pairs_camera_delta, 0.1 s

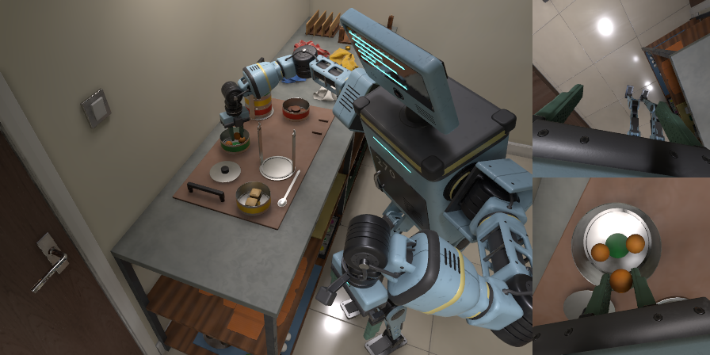R -123 -174 1624, 4 72 69, 89 -33 30, 31. L 170 255 764, 4 72 69, -40 -62 67, 110. Base. Camera 1077, -4 -72 -69

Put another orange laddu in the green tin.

R: position x=+1 y=+20 z=+19 rotation rx=+0.0 ry=+0.0 rz=-0.1 grip=-1 | L: position x=+0 y=+0 z=+0 | base forward=+0 left=+0 turn_left=+0.0
